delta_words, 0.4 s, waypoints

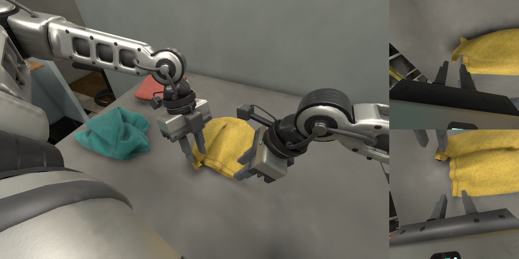R 113 345 206, -34 93 14, 38 0 93, 35. L 3 327 238, 24 93 -28, 76 0 65, 28. Base. Head 36 46. Camera 1180, 0 72 70, 100 0 0

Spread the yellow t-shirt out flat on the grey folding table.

R left 7 down 13 away 7 cw 2 tipleft 1 L right 1 down 6 near 1 tipaway 0 B500500500
